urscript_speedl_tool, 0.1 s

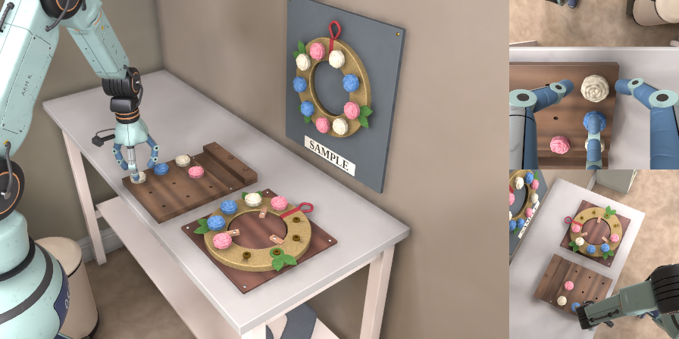R -334 750 1166, 1 100 -1, -10 1 99, 60, tips 0 -38 147, 33 19 147, -33 19 146. Base. Camera 790, -1 55 84, 100 2 0

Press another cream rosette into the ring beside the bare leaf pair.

speedl(in_tool([0.000, 0.000, 0.000, 0.00, 0.00, 0.00]), a=5)
rq_move(147)
set_thumb([0.000, 0.000, 0.000])
set_index([0.000, 0.000, 0.000])
set_middle([0.000, 0.000, 0.000])
set_base([0.000, 0.000, 0.00])
